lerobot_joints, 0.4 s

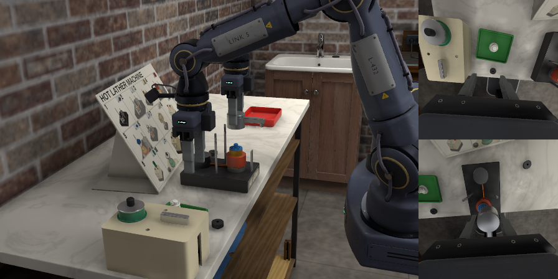R joints -35 36 -8 81 -14 73 33, 475 -21 183, 0 0 -100, 0 -100 0, 47. L joints -30 27 -40 88 -3 67 -5, 484 260 167, 0 0 -100, 0 -100 0, 52. Torso joints 511. Base. Camera 132 1123 555, 32 -88 -34, -94 -34 -3
{"right_j1.pos": -35.3, "right_j2.pos": 36.2, "right_j3.pos": -7.9, "right_j4.pos": 81.3, "right_j5.pos": -13.7, "right_j6.pos": 72.7, "right_j7.pos": 33.4, "right_grip.pos": 43, "left_j1.pos": -29.9, "left_j2.pos": 27.5, "left_j3.pos": -39.9, "left_j4.pos": 88.5, "left_j5.pos": -3.2, "left_j6.pos": 67.5, "left_j7.pos": -5.3, "left_grip.pos": 47, "t1.pos": 511.3, "forward.pos": 0.0, "left.pos": 0.0, "turn_left.pos": 0.0}

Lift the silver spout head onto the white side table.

{"right_j1.pos": -26.8, "right_j2.pos": 30.7, "right_j3.pos": -10.0, "right_j4.pos": 81.2, "right_j5.pos": -14.7, "right_j6.pos": 75.1, "right_j7.pos": 22.8, "right_grip.pos": 34, "left_j1.pos": -40.2, "left_j2.pos": 31.6, "left_j3.pos": -37.3, "left_j4.pos": 90.1, "left_j5.pos": -1.7, "left_j6.pos": 66.3, "left_j7.pos": 7.5, "left_grip.pos": 47, "t1.pos": 511.0, "forward.pos": 0.1, "left.pos": 0.0, "turn_left.pos": 0.0}
